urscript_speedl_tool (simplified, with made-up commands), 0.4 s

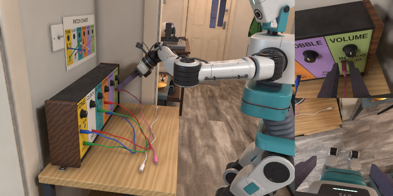R 318 72 1178, 0 100 0, 47 0 88, 128. L -112 364 1117, -71 69 9, 13 0 99, 23. Camera 499, 1 35 94, 100 -4 0

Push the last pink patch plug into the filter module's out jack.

right: speedl(in_tool([0.000, 0.000, 0.000, 0.00, 0.00, 0.00]), a=5)
right: rq_move(0)
left: speedl(in_tool([-0.095, -0.160, -0.098, 0.62, 0.00, -0.60]), a=5)
left: rq_move(209)
